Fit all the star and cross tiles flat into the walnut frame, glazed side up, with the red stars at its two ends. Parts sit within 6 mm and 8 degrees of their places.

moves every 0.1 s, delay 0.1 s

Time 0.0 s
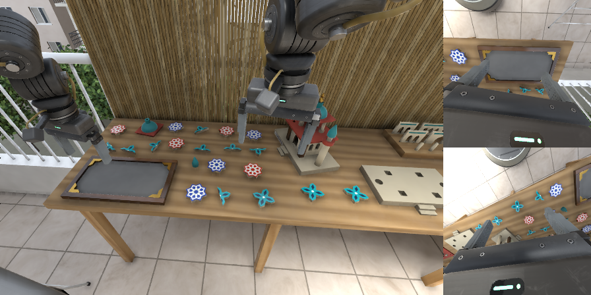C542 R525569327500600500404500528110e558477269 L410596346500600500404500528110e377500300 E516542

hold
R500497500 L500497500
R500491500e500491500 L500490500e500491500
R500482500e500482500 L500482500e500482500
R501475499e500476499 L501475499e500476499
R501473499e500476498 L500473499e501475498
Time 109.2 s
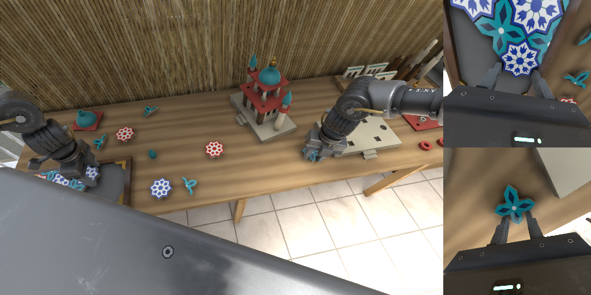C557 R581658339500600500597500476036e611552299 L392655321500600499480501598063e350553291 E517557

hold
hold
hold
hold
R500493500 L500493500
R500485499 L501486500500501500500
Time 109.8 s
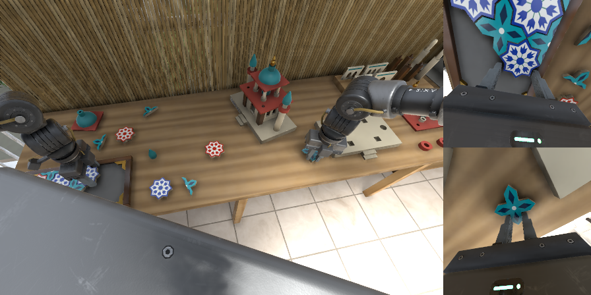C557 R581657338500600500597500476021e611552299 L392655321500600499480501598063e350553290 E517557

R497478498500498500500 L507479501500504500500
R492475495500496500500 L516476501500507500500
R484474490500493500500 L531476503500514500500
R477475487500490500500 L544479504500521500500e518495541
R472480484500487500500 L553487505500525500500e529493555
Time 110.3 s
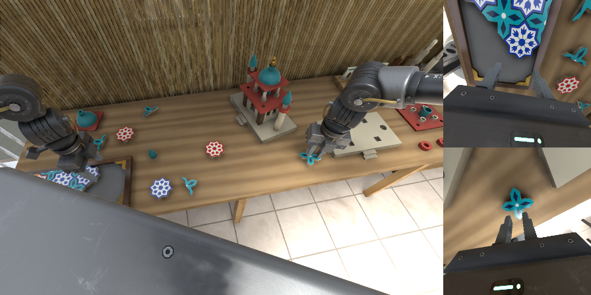C557 R575645335500600500599500486012e612543299 L404644322501600500500500600063e353552298 E517557

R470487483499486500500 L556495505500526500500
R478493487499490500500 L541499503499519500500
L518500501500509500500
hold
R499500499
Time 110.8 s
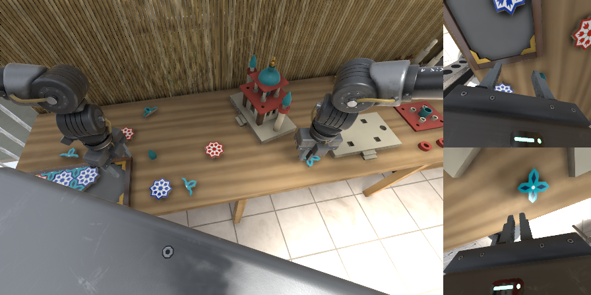C557 R566642330500600500600500499012e609540300 L420643323500600500526500596063e365551316 E517557

hold
hold
hold
R503502501500501500524 L501497502
R507504502500503500500 L503494504
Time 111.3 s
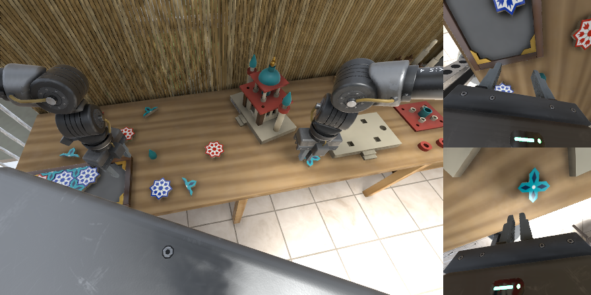C557 R567642330500600500600500499012e609541300 L420642324500600500526500597063e365551316 E517557

R513512504500506500500 L506488510
R519519506500508500500 L508484514
R521522508500508500500 L510480517e509486510
R520521507500508500500 L510480517e510481511
R515518505500506500500 L509480517e512479511
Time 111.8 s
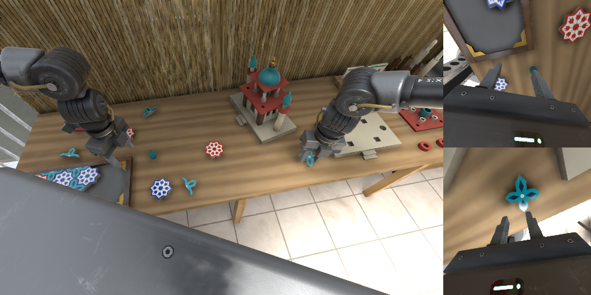C557 R575651333500600499599500486036e612547299 L424634331500600500526500597063e368545320 E517557

R509514503501504500500 L508483514e511482509
R504509502 L506487511e507487506
R501505500 L503492506e505494503
R500502500 L501497503e501497501
hold
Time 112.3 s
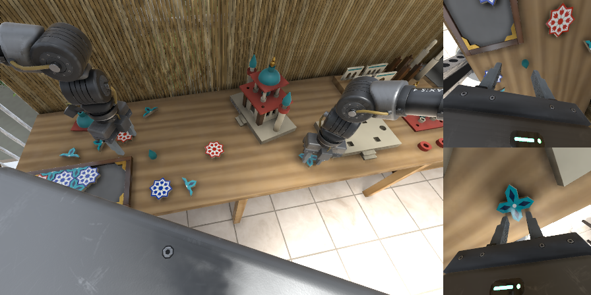C557 R578655334500600500598500482036e613551298 L426628336500600500526500597063e371539323 E517557

hold
hold
R500502500
R500504500
R500507500
R500508500
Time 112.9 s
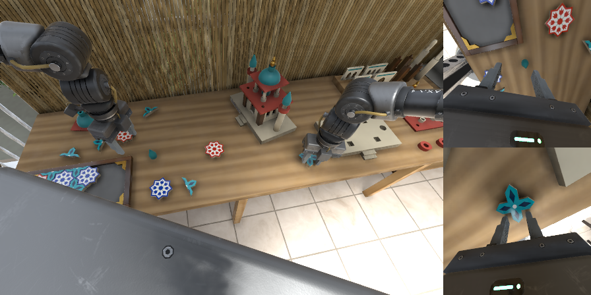C557 R578657334500600500598500483036e612552298 L426628336500600500526500597063e371539323 E517557

hold
R500502500
hold
R500500499500500500476
hold
hold
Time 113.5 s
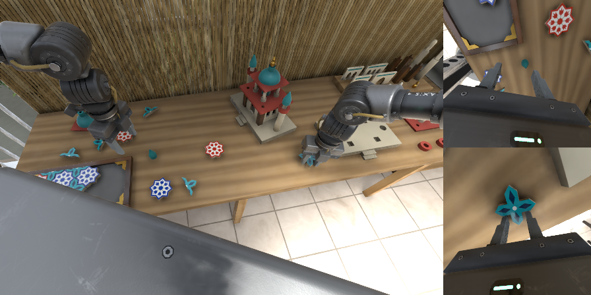C557 R578658334500600500598500483026e612553298 L426628336500600500526500597063e371539323 E517557

hold
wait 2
R500496500 L503500500500501500500
R500490500 L507501501500504500500
R498483499500498500500 L516503504500508500500
R493477496500496500500 L526506508500513500500
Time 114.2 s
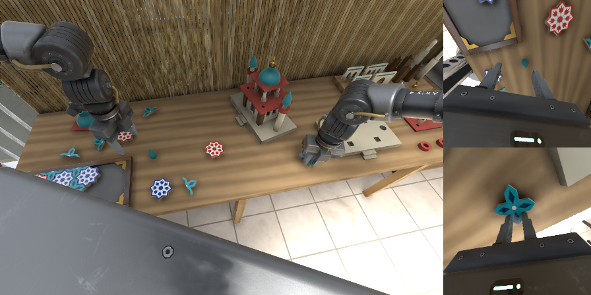C557 R578656334500600500599500483021e613550298 L428629336500600500530500596063e374539325 E517557

R482473492500492500500 L534507510500518500500
R470471486499487500500 L538508511500520500500
R461472481499483500500 L539508512500521500500
R455476479500481500500e477478511 L539508512500521500500
R456481478500481500500e476483511 L538508511501520499500
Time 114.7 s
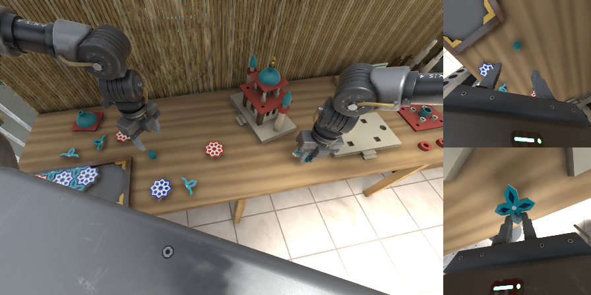C557 R564642328500600500600500504021e607540301 L446633342499600499559501581063e394540339 E517557

R460485480499482500500e474487511 L535507510501518499500
R469489484499486500500 L527506508500514500500
R479492490500491500500 L519503505500509500500
R488496494500495501500 L510502503500505500500
L504500501
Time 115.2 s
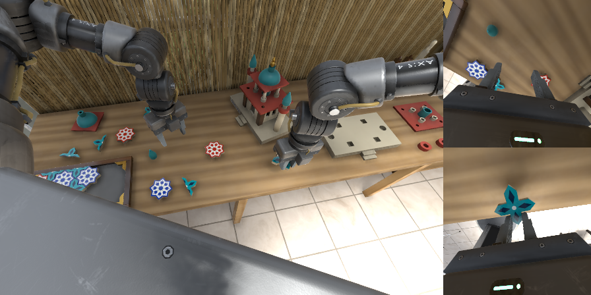C557 R548636320501600500596499528021e597536305 L461636346500600500577501563063e407541345 E517557

hold
hold
hold
hold
L500500500 B500500501
B500500506
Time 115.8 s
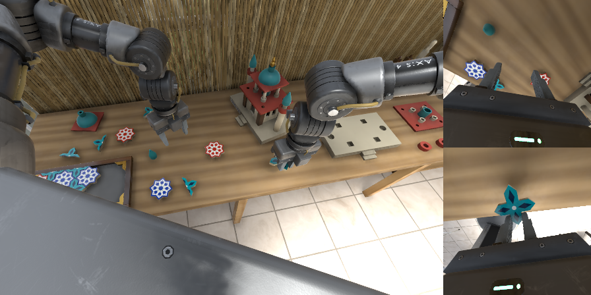C557 R547636319500600500596500529021e598536305 L461636346500600500578501563063e407541345 E517557

B500500516
B500500529
R498499500 L498500500 B500500541
B500500550
L498500499 B500500558
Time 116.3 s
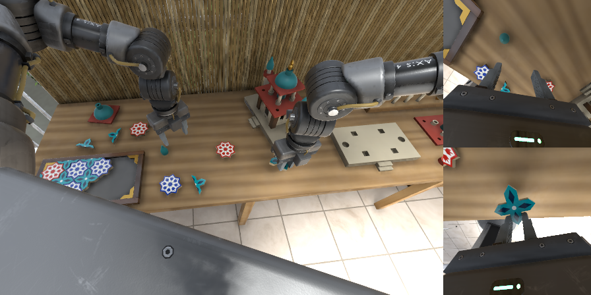C557 R547636319500600500596500529021e597536305 L461636346500600500578501563063e407541345 E517557

R499500500 B500500565
B500500570
B500500574
R500499500 L499500500 B500500577
B500500576
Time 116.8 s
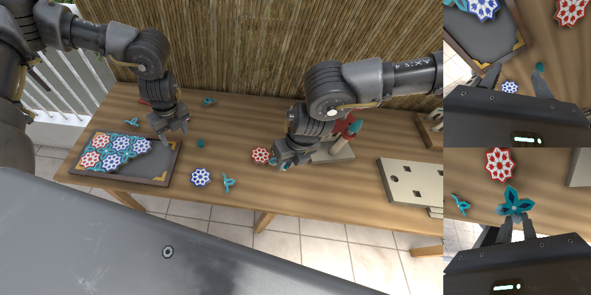C557 R547636319500600499596500529021e597536305 L461636346500600500578501563063e406541345 E517557

B500500574
B500500570
B500500565
B500500556
B500500548
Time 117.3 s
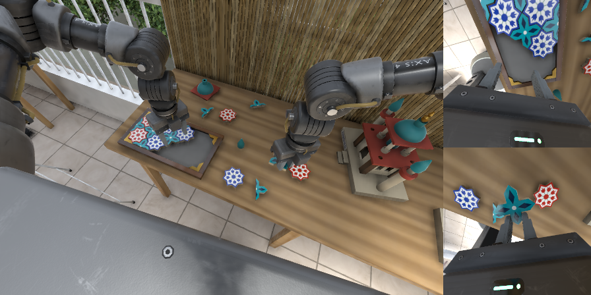C557 R547636319500600499596500529021e597536305 L461636346500600500578500563063e406541345 E517557

B500500539
L502499500 B500500529
R501500499 B500500516
R502500499 L502500500 B501500508
B509500514
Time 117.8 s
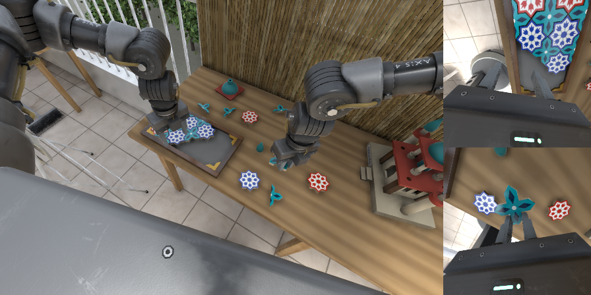C557 R547636319500600500596500529021e598536305 L461636346500600500578500563063e407541345 E517557

B522501531
R499501503 L499501502 B533501547
B538502552
R498501503 B536502549
B527501537
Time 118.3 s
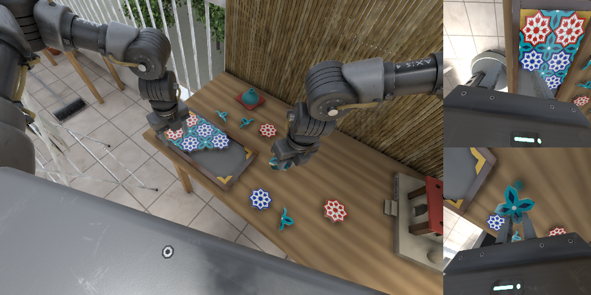C558 R547637319500600499596500529021e597536303 L461637345500600499578501563063e406541343 E517557

B514500518
hold
R502498496501500500500 L502497497
L501499499
hold
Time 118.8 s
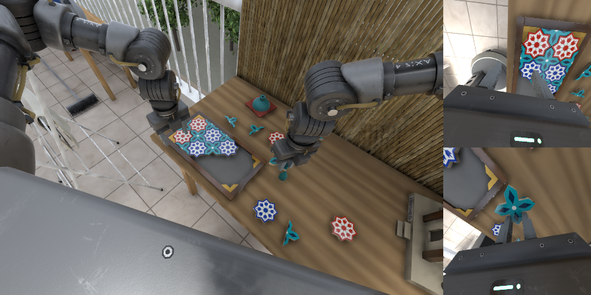C557 R547636320500600500596500529021e597536306 L461636346500600500578500563063e406541346 E517557

hold
hold
hold
hold
hold
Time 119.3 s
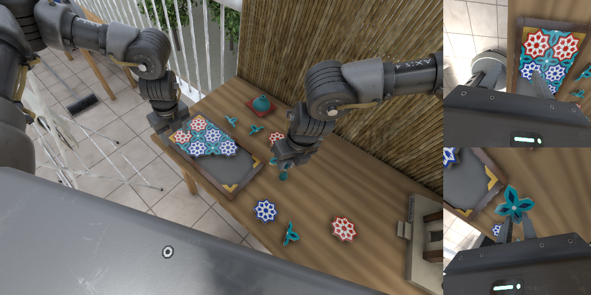C557 R547636320500600500596500529021e597536305 L461636346500600500578501563063e407541345 E517557

hold
E496500
E476500
E447500
E421500
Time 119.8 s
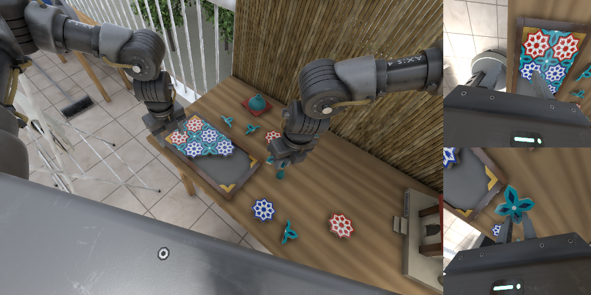C557 R539636323500600500593500538021e590536313 L451636342500600500572501569063e397541337 E512557

E413500
E427500
hold
hold
hold
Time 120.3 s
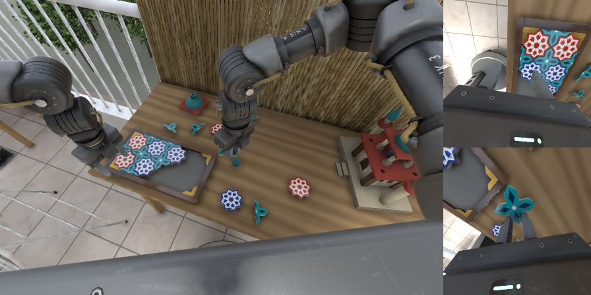C557 R507636331500600500575500566021e558536339 L417636320500600499545501589063e368541297 E493557

hold
hold
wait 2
R496501499500498500500 L500500498500504500500
R490502498500496500500 L501501496500509500500
R481505497500493500500 L501503492500518500500
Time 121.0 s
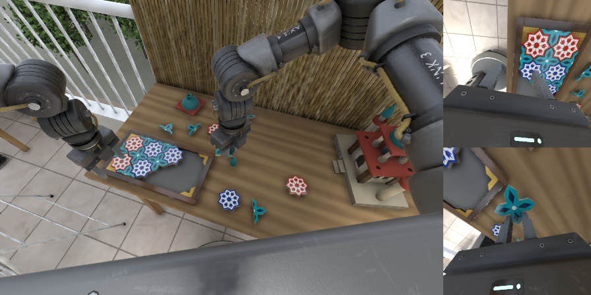C557 R505637331500600500573500568021e555536339 L417636319500600499548501588063e367541296 E492557

R473507496500490500500 L501504488500526500500
R467508495500488500500 L501505485500531500500
R465509494500487500500 L502505484500533500500
R464509494501486501500 L502505484500534500500e499501499
R465509495501486501500 L502504485500535500500
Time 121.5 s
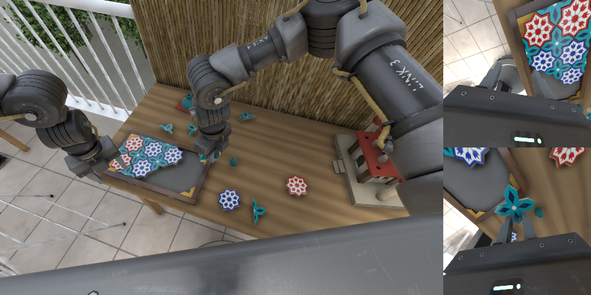C557 R490641329501600500559500581021e539540337 L418638312499600500584501554063e367543295 E492557

R465509494500486500500 L502504485500535500500
R465510494500487500500 L502505484500534500500
R467513495500488500500 L502505484500534500500
R472516496500489501500 L502505485500533500500
R480516497500492501500 L502504486500531500500e500501500
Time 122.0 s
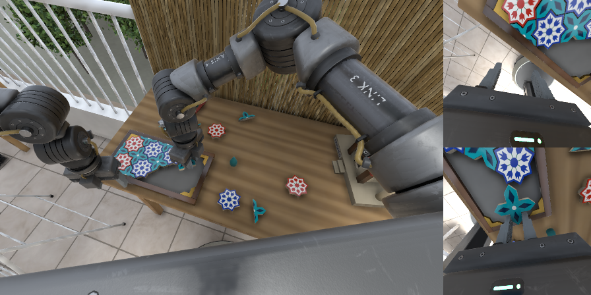C557 R472647326501600500538500592021e522546331 L419641305499600500600501495063e366546294 E492557

R488513499501495501500 L502503488500527500500e500501500
R494509499 L502502491500521500500
R498505500 L501502494499513500500
L500501497500506500500
hold
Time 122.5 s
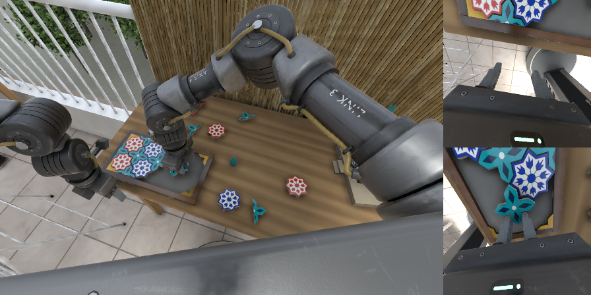C557 R467652326500600500532500595021e519549330 L419643300499600500591501459063e366547294 E492557

hold
hold
R501500499
R502501499500499500500
R502503499
R501504500
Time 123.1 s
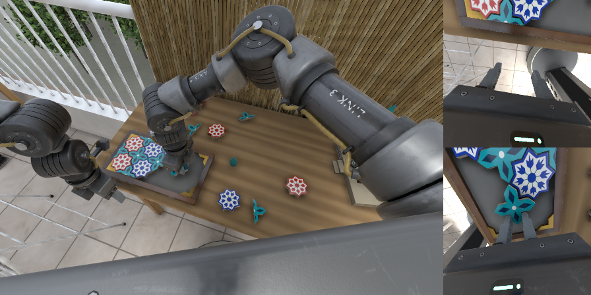C557 R468653326500600500531500595021e519550330 L419643300500600501591501459063e366547294 E492557

R501505500
R500506500e501511501
R500506500e502512501
R500505500
R501504500
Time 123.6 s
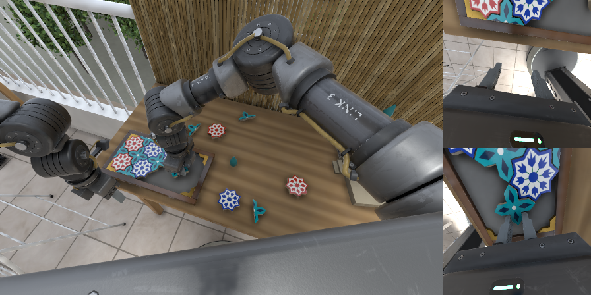C557 R468655326500600500531500595021e519554330 L419643300500600501591501459063e366546294 E492557

R501503500
R500502500500500500510
R500501500500500500509
hold
hold
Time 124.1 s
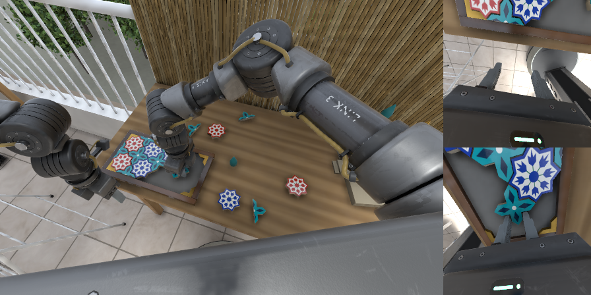C557 R468657326500600500531500595030e519554330 L419643300500600501591501459063e365546294 E492557

hold
hold
R500493500
R501486500500499500494
R504482498500496500500
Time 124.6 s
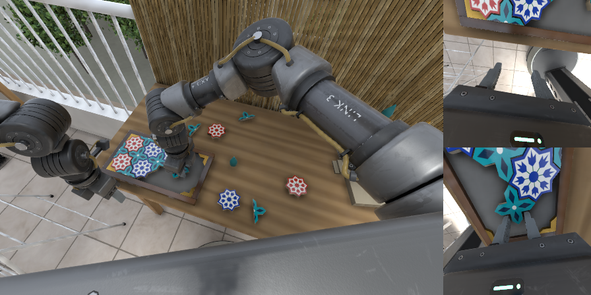C557 R468654326500600500531500595030e520552330 L419643300500600501591501459063e366546294 E492557

R509483495500492500500
R518488491500484500500
R526495487500476500500
R532500485500470499500
R533500484499469499500
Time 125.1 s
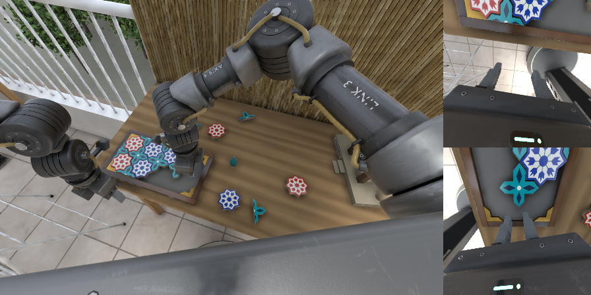C557 R478649321500600501498499600024e527546333 L419643300500600501591501459063e365546294 E492557

R534500484499469500500
R534500484500468500500
R535500483500468500500
R534500483500468500500
R534500484500469499500
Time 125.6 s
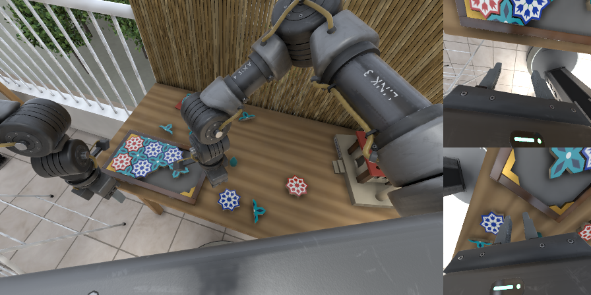C557 R496649312500600501444499583024e537542337 L419643300500600501591501459063e365546294 E492557

R533500483499468499500
R533500483499468500500e515496503
R534500484500468500500
R535500483500468500500
R533501484500469499500e525513506
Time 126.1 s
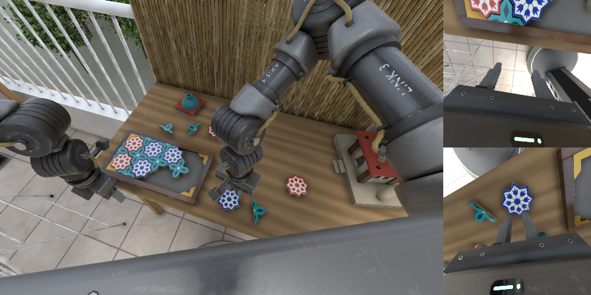C557 R513649304499600501408499539024e545540339 L419642300500600501591501459063e365546294 E492557

R531506485500471499500e523521505
R527511487500474500500e520523504
R520514490500481500500e517525503
R513513493500488500500e516526501
R506510497e511520500
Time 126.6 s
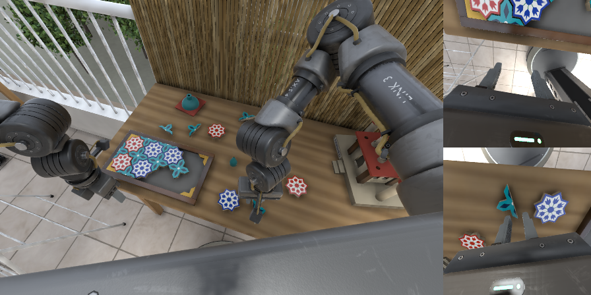C557 R525654298499600500400499500024e555553340 L419643300500600501591501459063e365547294 E492557

R502505500e505509500
R500502500500500499500e500505500
Re499501501
hold
R500500500
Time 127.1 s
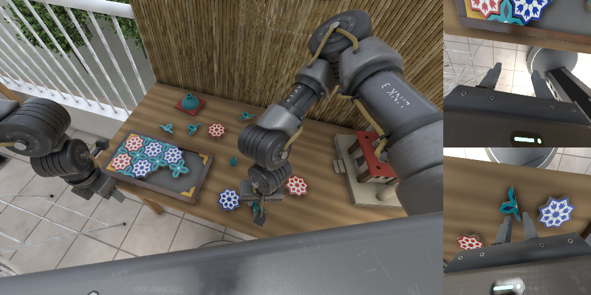C557 R526656298500600500400500499024e557555340 L419643300500600501591501459063e366546294 E492557

hold
R500501501
R500503502
R500506502
R500508501
R501508500500500500476
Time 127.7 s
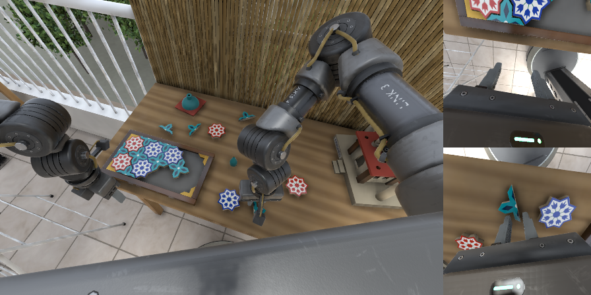C557 R525657298500600500400500499024e557557340 L419643300500600501591501459063e365546294 E492557

hold
R500501500
hold
hold
hold
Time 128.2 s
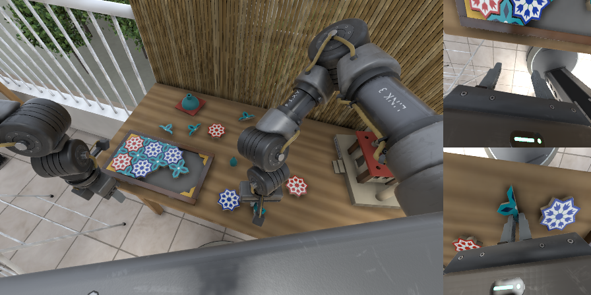C557 R526659298500600500400500499009e558559340 L419643300500600501591501459063e365546294 E492557

R500496500
R500490500
R498483501500502500500
R495477504500506500500
R488477510500512500500
R480480517500520500500
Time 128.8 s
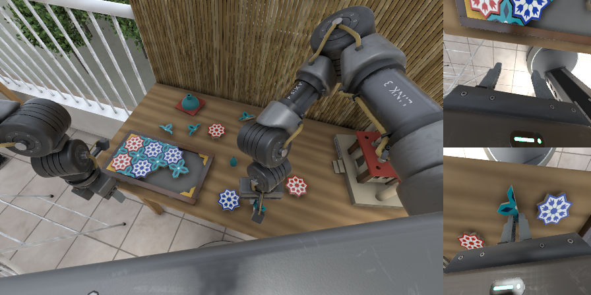C557 R524651299500600501400500505009e556550340 L419643300500600501591501459063e365546294 E492557

R474486523500527500500e493479499
R470493526500531500500e491486499
R469498527500532501500e488493498
R469500526500532501500e490498499
R470500526500532500500
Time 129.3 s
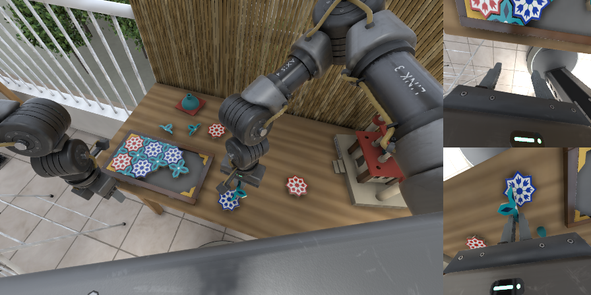C557 R510647312500600500415500553009e551543340 L419643300500600501591501459063e366547294 E492557

R470500526500532500500
R469500526500532500500
R469500526501532500500
R469499527501532500500
R470499527501532501500
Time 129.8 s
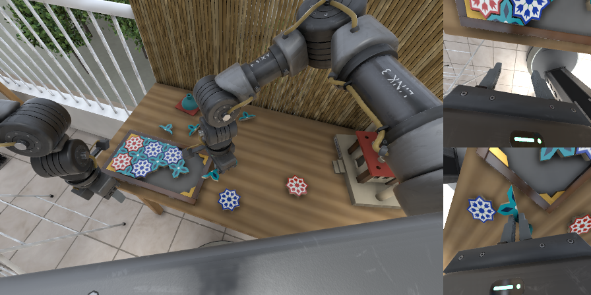C557 R494647325501600500458500591009e543546338 L419642300500600501591501459063e366546294 E492557

R470500526500532501500
R470500526500532500500
R471502525501530500500
R473505523501528500500 L500500500
R479509518501522500500
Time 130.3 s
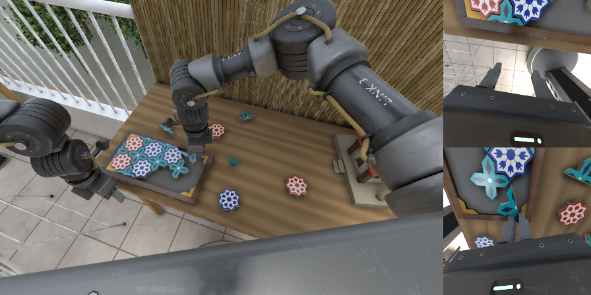C557 R479647339501600500513500599009e531551335 L419642300500600501591501459063e366546294 E492557

R486511512501515500500
R493510507500508500500
R497507503
hold
hold
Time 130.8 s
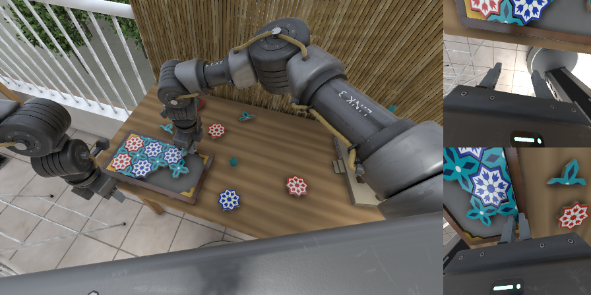C557 R473652343501600499532500595009e526555333 L419642300500600501591501459063e366546294 E492557

R501500500
hold
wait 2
R500501500
R501502499
R501503499
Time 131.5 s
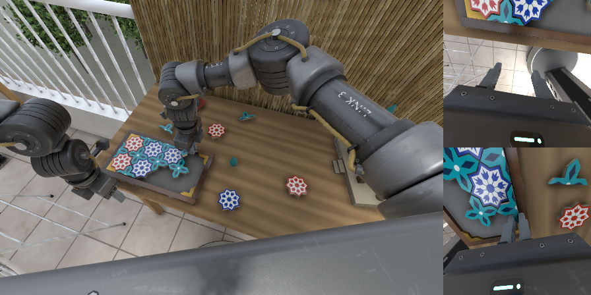C557 R474652343501600500532500595009e527556333 L419642300500600501591501459063e366546294 E492557

R501504500
R500506500
R500506500
R500505500
R500504500
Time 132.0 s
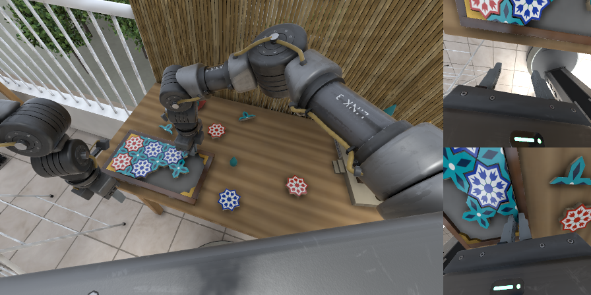C557 R474655343501600500532500595009e526558333 L419642300500600501591501459063e366546294 E492557

R500504499
R500503499500500500510
R500502500500500500509
hold
hold
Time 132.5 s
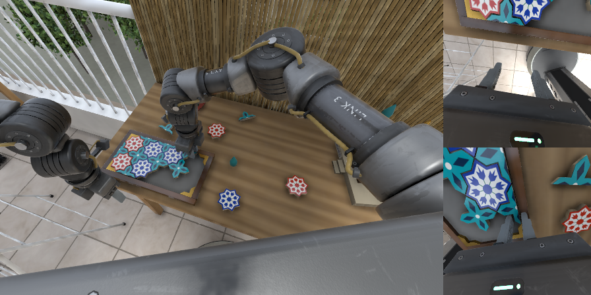C557 R474656343501600500532500595018e526559333 L419642300500600501591501459063e366546294 E492557

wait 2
R501494500 L504500504500500500506
R501487500 L510501509
R504482502500504500500 L519502517
R510482503500509501500 L526502523
R520487506500518500500 L532502528
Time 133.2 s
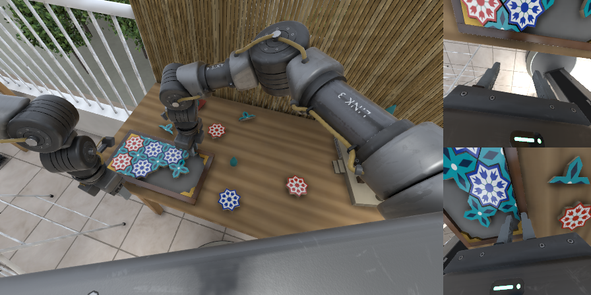C557 R475651344501600500535500594018e530555334 L424643305500600501591501459069e373547301 E492557

R529493509500526500500 L534503531
R534497511500531500500 L535503532e537499525
R536497511500533500500e535496509 L534502532500500500500
R536497511500534500500e534492507 L534502531
R536496511500534500500e532494507 L534503530
